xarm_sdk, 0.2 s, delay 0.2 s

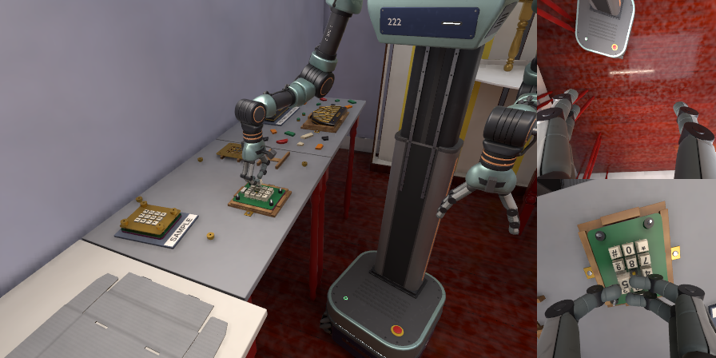R 411 -340 66, 0 1 -100, 99 14 0, 6, tips 0 -15 130, 12 11 131, -12 6 130. L 263 250 115, 0 0 -100, -21 98 0, 126, tips 0 75 145, 12 -74 147, -12 -74 147. Base. Camera 1011 319 621, -60 -60 -53, -68 73 -6
right.set_servo_cartesian([411.0, -340.5, 65.6, 179.8, -0.6, 97.8])
right.set_gripper_position(42)
right.move_thumb(0.0, -14.7, 129.6)
right.move_index(11.5, 11.3, 131.2)
right.move_middle(-11.5, 5.9, 129.5)
left.set_servo_cartesian([263.4, 249.9, 115.1, 179.9, 0.0, -167.8])
left.set_gripper_position(850)
left.move_thumb(0.0, 75.1, 145.4)
left.move_index(11.5, -74.1, 146.5)
left.move_middle(-11.5, -74.1, 146.5)
base.move(0.0, 0.0, 0.0)

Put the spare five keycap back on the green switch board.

right.set_servo_cartesian([426.0, -341.8, 49.0, 179.3, -0.1, 97.6])
right.set_gripper_position(0)
right.move_thumb(0.0, -12.8, 128.1)
right.move_index(11.5, 7.3, 129.2)
right.move_middle(-11.5, 5.8, 129.6)
left.set_servo_cartesian([262.8, 249.8, 115.2, 179.9, 0.0, -167.8])
